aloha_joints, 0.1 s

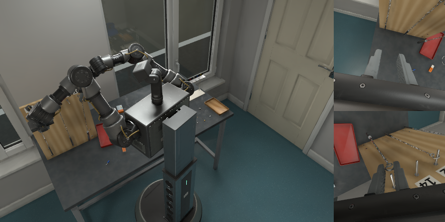R joints 129 -17 -95 70 -63 24 23, 496 211 437, 26 36 -90, 18 89 41, 18. L joints 155 2 103 115 68 29 -37, 416 507 465, 49 -11 -86, -21 -98 0, 32. Torso joints 759. Base. Camera -743 765 1465, 51 -54 -68, -74 -67 -2
[2.700, 0.039, 1.800, 2.006, 1.181, 0.500, -0.652, 0.29, 2.253, -0.293, -1.663, 1.220, -1.108, 0.423, 0.399, 0.16, 0.759, 0.000, 0.000, 0.000]

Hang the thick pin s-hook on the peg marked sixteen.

[2.701, 0.039, 1.799, 2.007, 1.181, 0.501, -0.653, 0.29, 2.240, -0.293, -1.672, 1.206, -1.101, 0.420, 0.392, 0.12, 0.759, 0.000, 0.000, 0.000]
